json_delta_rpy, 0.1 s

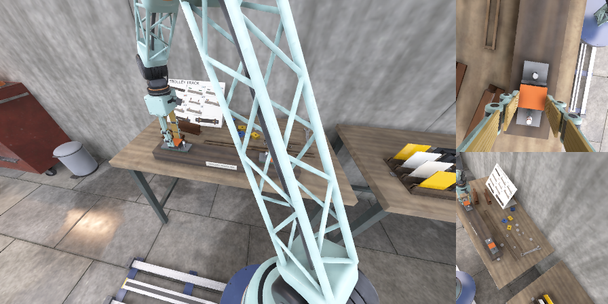R 761 234 120, 0 0 -100, -86 51 0, 57. Base. Head -20 42. Camera 59 182 597, 70 -25 -66, -34 -94 0

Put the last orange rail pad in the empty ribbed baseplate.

{"arm": {"position": {"x": -0.1, "y": -0.1, "z": -1.5}, "grip": 0.27}}
